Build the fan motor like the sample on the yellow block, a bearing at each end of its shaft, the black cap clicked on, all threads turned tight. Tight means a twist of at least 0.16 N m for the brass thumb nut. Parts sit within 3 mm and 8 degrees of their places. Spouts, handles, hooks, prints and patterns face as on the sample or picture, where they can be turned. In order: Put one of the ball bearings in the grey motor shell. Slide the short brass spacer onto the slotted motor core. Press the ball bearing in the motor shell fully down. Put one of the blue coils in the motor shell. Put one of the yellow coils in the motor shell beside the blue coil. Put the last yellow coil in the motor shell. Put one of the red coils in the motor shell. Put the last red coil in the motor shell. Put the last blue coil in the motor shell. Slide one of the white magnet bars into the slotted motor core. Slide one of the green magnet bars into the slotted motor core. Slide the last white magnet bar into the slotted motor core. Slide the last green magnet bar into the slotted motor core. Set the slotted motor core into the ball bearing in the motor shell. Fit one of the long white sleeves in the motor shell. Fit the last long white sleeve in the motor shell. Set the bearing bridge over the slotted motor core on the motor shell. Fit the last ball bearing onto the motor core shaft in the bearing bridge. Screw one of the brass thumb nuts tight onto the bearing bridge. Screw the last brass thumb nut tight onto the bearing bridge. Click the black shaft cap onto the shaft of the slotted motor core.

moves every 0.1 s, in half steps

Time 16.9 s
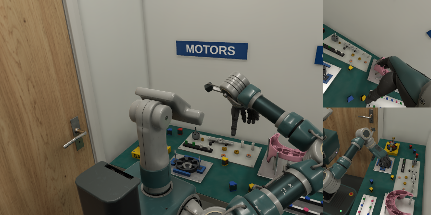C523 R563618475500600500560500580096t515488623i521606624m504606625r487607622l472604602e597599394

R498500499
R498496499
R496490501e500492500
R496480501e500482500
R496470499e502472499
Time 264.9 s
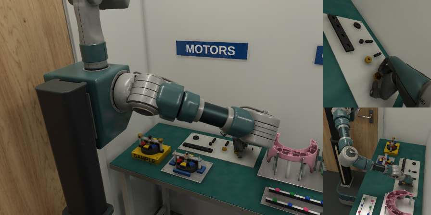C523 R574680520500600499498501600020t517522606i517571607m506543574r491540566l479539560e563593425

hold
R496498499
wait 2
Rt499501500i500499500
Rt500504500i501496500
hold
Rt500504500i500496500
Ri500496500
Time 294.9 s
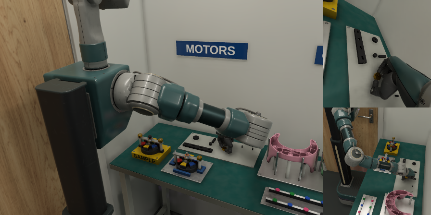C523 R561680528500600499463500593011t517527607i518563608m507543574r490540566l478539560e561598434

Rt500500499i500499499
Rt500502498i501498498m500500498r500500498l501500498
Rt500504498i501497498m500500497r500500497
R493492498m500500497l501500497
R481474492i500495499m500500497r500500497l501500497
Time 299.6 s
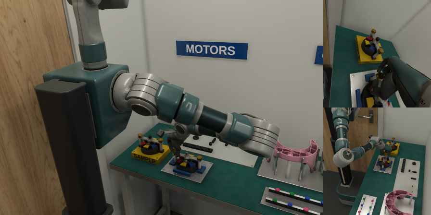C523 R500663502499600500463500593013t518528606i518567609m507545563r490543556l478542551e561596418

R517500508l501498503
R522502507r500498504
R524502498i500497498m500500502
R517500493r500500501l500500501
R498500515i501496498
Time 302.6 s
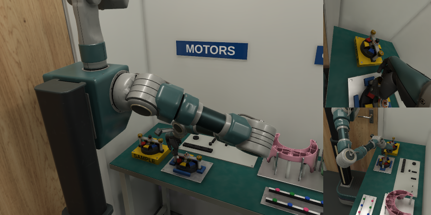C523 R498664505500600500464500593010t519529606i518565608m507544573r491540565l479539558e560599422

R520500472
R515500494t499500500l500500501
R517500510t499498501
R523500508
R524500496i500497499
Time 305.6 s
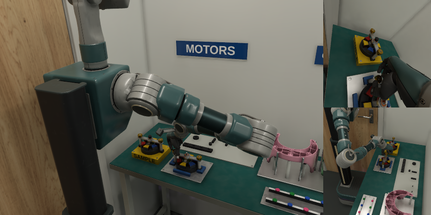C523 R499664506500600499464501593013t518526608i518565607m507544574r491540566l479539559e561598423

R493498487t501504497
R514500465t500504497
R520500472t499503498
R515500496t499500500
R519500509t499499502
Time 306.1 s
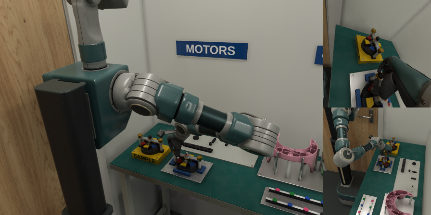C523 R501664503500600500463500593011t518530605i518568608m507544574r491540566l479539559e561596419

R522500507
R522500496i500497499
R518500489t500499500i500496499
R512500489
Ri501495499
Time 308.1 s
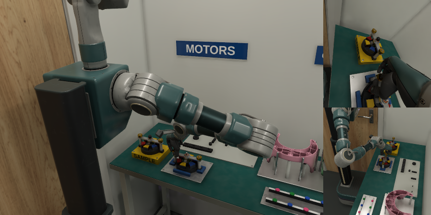C523 R500664502500600500464500593010t519529606i518566608m507544574r491540566l479539559e561597419

R515500496t499500500
R517502510500500500500t499499501
R525502508i499497499
R524502498
R517500493
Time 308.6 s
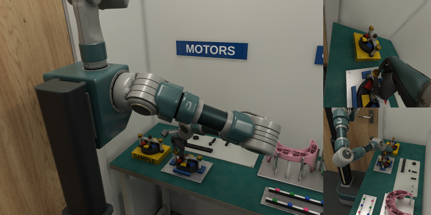C523 R505664503500600500463500593012t518529607i517568608m507544574r491540566l479539559e562594418

R497500513i500496499
R481500536i500495499
R476500527i500497499
R480498501i500501500
R477498490t501502499
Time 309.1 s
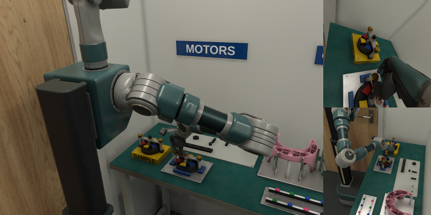C523 R502664507500600500464500593012t515527607i518564607m507544574r491540566l479539559e561597421

R471500493
R469500502t503502498
R473498507t503503498
R493498487
R514498465
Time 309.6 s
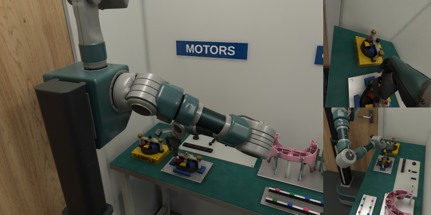C523 R498664505500600500464500593011t519529606i518566608m507544574r491540566l479539559e560599422

R520500472t499502499
R515500496t499500500
R517502508t499499501
R522502507i500497499
R522502496
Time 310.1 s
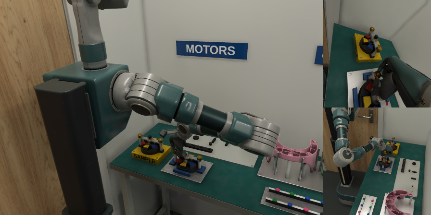C523 R503664504500600500463500593012t518528606i517568608m507544574r491540566l479539559e561595418

R519500493i500496499
R500500515e503498518
R481500536i501495499
R476500527i500497499
R480500501i500501500
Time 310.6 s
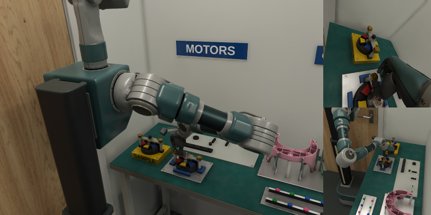C523 R503665507500600499464500593012t516526607i518564607m507544574r491540566l479539559e561596422

R477498490
R471498493t503502499
R469500502
R473500507t504503498
R493498487
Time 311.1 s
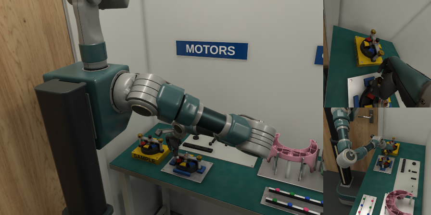C523 R497665506500600500464500593013t519527607i518566608m507544574r491540566l479539559e560599423

R514498465t500504497
R520500472t499502499
R515500496t498500500
R519500508
R522502507t499498501i500497499
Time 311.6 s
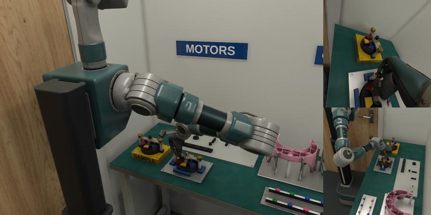C523 R502664503500600500463500593012t518529606i517568608m507544574r491540566l479539559e561595419

R522502496
R517500493i500496499
R500500515i500495499
R482500536
R476500527
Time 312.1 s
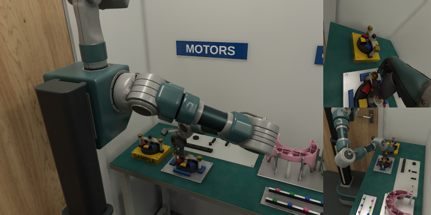C523 R503665507500600499464500593013t517526607i518564607m507544574r491540566l479539559e561596421

R480500503t500501500i500501500
R477498492
R471498493t502503499
R469498502
R475498507t503503498
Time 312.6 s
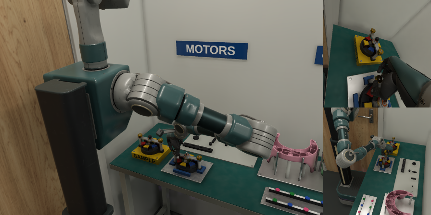C523 R499665506500600500464500593013t517526608i518565608m507544574r491540566l479539559e560599422

R493500487
R512498466t501504498
R518498475t500503499
R516498498t499500500
R519500508t499499501
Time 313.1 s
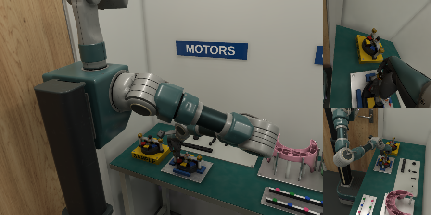C523 R500665503499600500463500593011t518530606i518567608m507544574r491540566l479539559e561596419

R525500508t499498501
R529500499i499497499
R525502493
R511502501i500495499
R498500515i501494498
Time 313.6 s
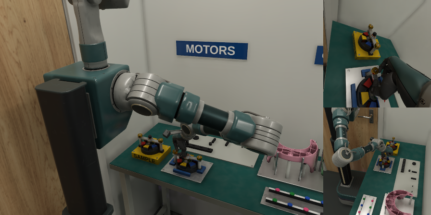C523 R506665504500600500464500593012t518528607i517566608m507544574r491540566l479539559e562594417

R490498517
R487498512i500499500
Ri500502501
hold
hold
R491500496t500498500i500503500
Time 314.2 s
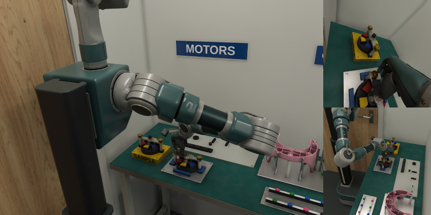C523 R504665506500600500464500593011t517528607i518565608m507544574r491540566l479539559e561596420

R484500494
R482500494
R487500497
R493500498
hold
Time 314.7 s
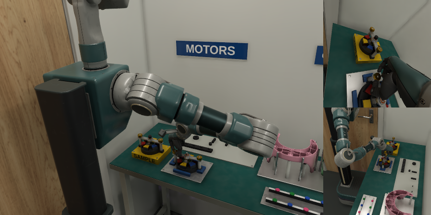C523 R501665505500600500464500593014t517526607i518568608m507544574r491540566l479539559e561597420

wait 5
R498502499
hold
R498500499
hold
Rt500503500i500497500
Rt500505500i500495500
Ri500495500
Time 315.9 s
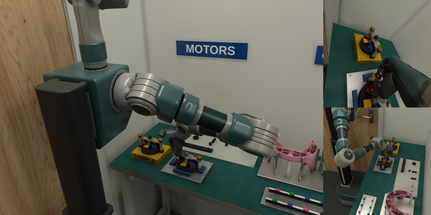C523 R501665505500600500464500593011t518528607i518565608m507544574r491540566l479539559e561597420

Rt500499500i501495500
Rt500500499i500498499
R498500501t500506496i501493496m500500498r500500498l500500498
Rt501511495i502491494m500500497r500500497l501500497
Rt500506498i501495498m500500497
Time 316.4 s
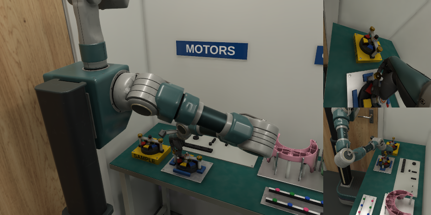C523 R502665505500600500464500593008t518530606i518562607m507544572r491540564l479539557e561597420

Rt500506498i501494498m500500497r500500497l501501497
Rt500508497i501492497m500500497r500500497
Rt500506498i501494498m500500497l500500498
Rm500500497r499500497l500500498
R496500501500502500500i501493497m500500497l500500498
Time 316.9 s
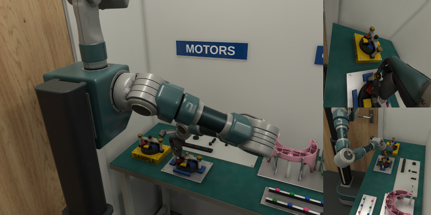C523 R502665505500600500464500593008t518530606i518562608m507544567r490540560l479540554e561597420

R498500501500516500500t500506497m500500497r500500497l500501498
R498498501500530500500t500508496i501491496m500500497r500501497l500501498
R498498499500536500500t500510495i502490495m500500497
R496500499500538500500t501509496m500501498l500501499
R498500499500538500500t501505498i501494497m500501498r500501499l500501499e488522501
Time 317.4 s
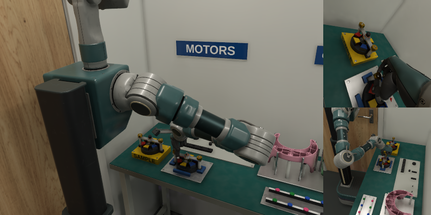C523 R502665505499600500492500600007t516531606i518562607m507544563r490541557l478541552e558602418

R498498499499538498500t502506497i501492497
R498498501499538498500t503508496i501491496r500502499
R498498499500538500500t504510495i502490495
R498500499500538500500t504511494i502489494
R498500501499536498500t504512494i502487494
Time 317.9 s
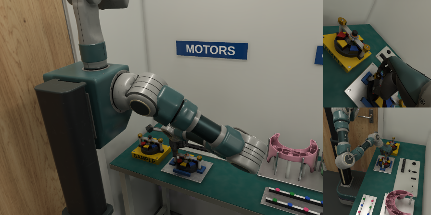C523 R502665505499600500526500597007t515531606i518562607m507545562r490543556l478542551e554610420

R498498501499528498500t504513493i502487493
R498498501500520500500
R498498501500514500500
R498498501499512498500
R498498501499512498500
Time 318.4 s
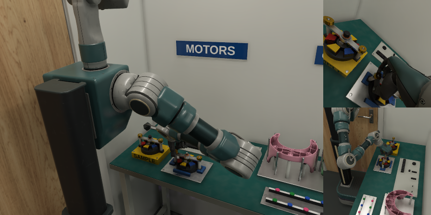C523 R502665505499600500541500591007t515531606i518561607m507545562r490543556l478542551e550615421

R498498501500514500500
R498498501500514500500
R498498501500514500500t506513494
R498498501500514500500
R500498500499514498500
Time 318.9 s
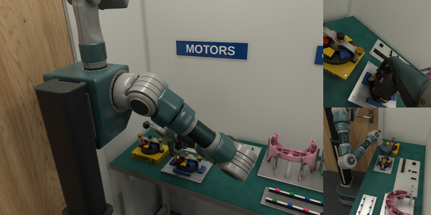C523 R502665505499600500551500586007t514531606i518561607m507545562r490543556l478542551e547618422

R500498500499512498500
R498498501500514500500
R498498501500514500500
R498498501500514500500t507513493i502487494
R498498501499514498500e494506510
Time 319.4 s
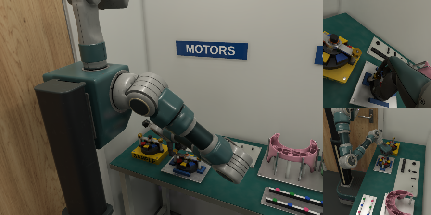C523 R502665505499600500561500579007t514531606i518561607m507545562r490543556l478542551e545621424

R498498501500514500500
R498500501500514500500
R498500501500516500500
R498498501499524498500
R498498501500532500500
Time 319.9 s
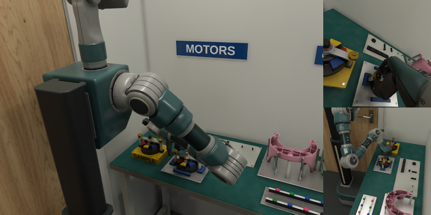C523 R502665504499600501573500568007t514531606i518562608m507545562r490543556l478542551e541625426

R498500501500528500500
R498500501500520500500t508514493i502488494
R498500499498516501500
R498500501498514501500
R498500501500496500500
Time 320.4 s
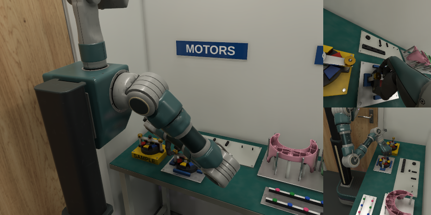C523 R502665504499600500582501557007t514531607i518562607m507545562r490543556l478542551e536629429

hold
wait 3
R498498499t505509496i501492497
R498496499t501502499i500498499
R498494499t500499500i500501500
R498490499t500498500
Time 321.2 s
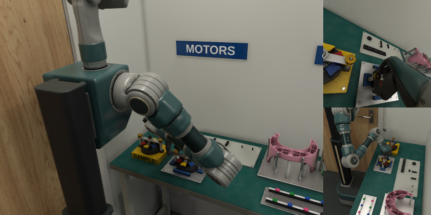C523 R502664504499600501580500560008t514530607i518563608m507545562r490543556l478542551e538628428

R498480499t501497499i500501499
R499470502500498500500i500502499
R512462513500490500500t500495500i499506500m500499503r500499502l500499502
R532462527499478498500t501497500m500499506r500499504l500499503
R558476547499460498500m500500507r500497505l501497504e563440494
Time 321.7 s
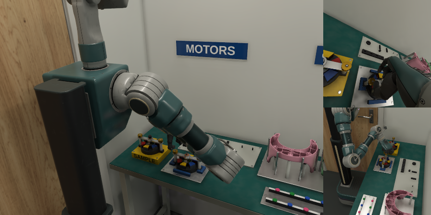C523 R505657507499600501575500566016t515525607i517568608m507544565r490542558l478541552e541624429

R576490561500446500500t502500500i500501500m500500506r500499506l501499505e572422483
R581496565500438500500t501500500m499500506e566418476
R576498563500434500500r500500504l500500503e553426480
R572502562500434500500m500500503e543434491
R572508560502434501500l500500502
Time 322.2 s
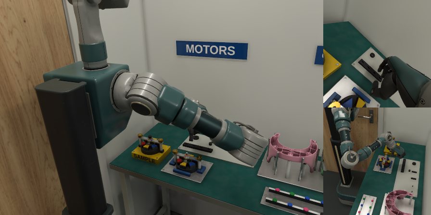C523 R525657524500600498529502596017t517525607i517569608m506544573r490540565l479539558e557606427

R571524558502434501500r500500501
R568542554502434499500e517468533
R563554550504442499500e508482546
R555558543504452499500
R542552534502466499500
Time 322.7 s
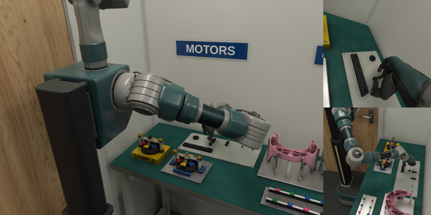C523 R543668538500600499474501597017t517525607i517569608m507544574r490540566l479539559e560599436

R529538525502478499500
R514520513502488499500
hold
hold
hold
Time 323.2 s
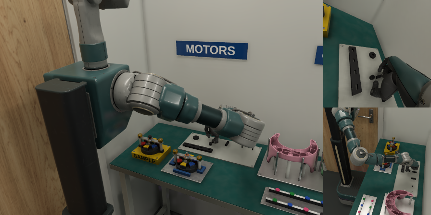C523 R547673541500600500464500593017t517525607i517569608m507544574r490540566l479539559e558602441

R494510500
R492520500498500499500
R492524500
R496522499
R498518499
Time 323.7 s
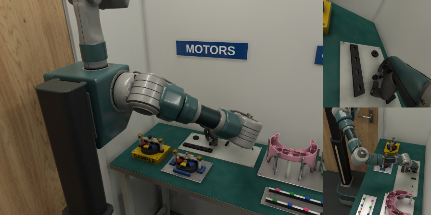C523 R546678541500600499464501593017t517525607i517569608m507544574r490540566l479539559e556604442

R498512499
R498506499
R498504499
hold
hold
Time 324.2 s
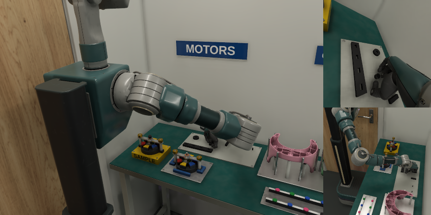C523 R546680541500600499464501593017t517525607i517569608m507544574r490540566l479539559e556605443

hold
hold
hold
R498496499
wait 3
Rt501505500i501495500
hold
Ri501495500
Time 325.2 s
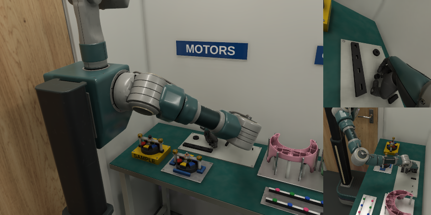C523 R546680541500600499464501593012t517528607i518566608m507544574r490540566l479539559e556605443

Ri500495500
Rt500501500i500495500
Rt500501500i500495500
Rt500503500i501495500
Rt500504500i501495500
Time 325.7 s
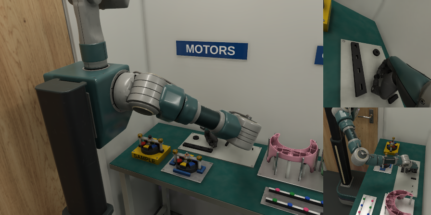C523 R546680541500600499464501593006t517531607i518559608m507544574r490540566l479539559e556605443

Rt500500499i500499499
Rt500502498i500497498m500500499r500500499l500500499
Rt501504497i501496497m500500497r500500497l501500497
hold
R495486495t501504499i501495498m500500497r500500497
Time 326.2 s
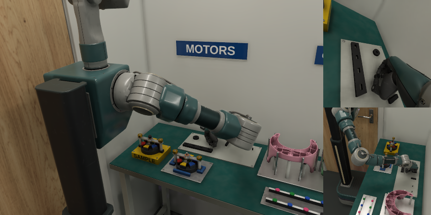C523 R546680541500600499464501593004t518533606i519559608m507544572r491540563l479539557e556605443

R488464485m500500497r500500497l500500498
R478440473m500500497l500500498
R469422463m500500497r499500497l500500498
R463414452m500500497r499500497l500501498
R459416445
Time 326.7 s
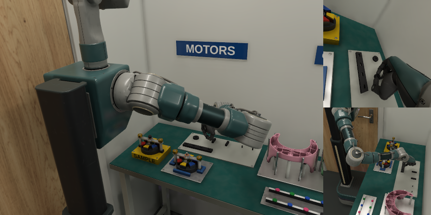C523 R540664534501600499464501593003t518533607i519558608m507544567r490540559l479540554e561597433

R450432437m500500497r500501498l500501498e520454443
R441454425
R436474415
R433490412t500503498m500501498r500501499l500501499
R434498416
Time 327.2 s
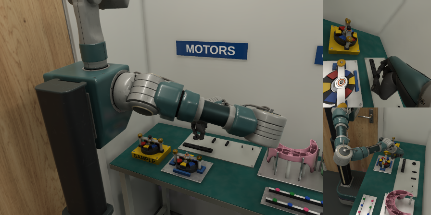C523 R526653513501600500464501593004t518533607i518558608m507544564r490541557l478541552e564587417

R440502423
R450504437r500501499l500500499
R461508452
R473508470
R486504485
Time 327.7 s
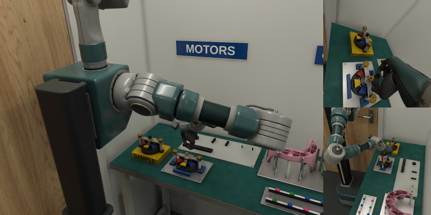C523 R515654498500600500464501593004t518533606i518558608m507545563r490542556l478542551e563584408

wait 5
R498500501
hold
hold
R498500499
hold
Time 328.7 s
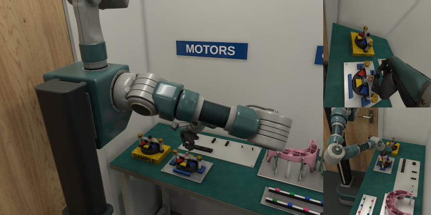C523 R514654498500600499464501593004t518533606i518558608m507545563r490542556l478542551e563584407

hold
R498504499
R498510499499500502500
R496512499
R496512501501500502500
R496510501501500502500
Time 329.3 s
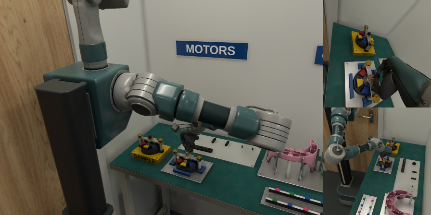C523 R514657498499600499464501593004t518533606i518558608m507545563r490542556l478542551e563585408

R496510499
R498512499
R498512499501500502500
R498510499
R498508499
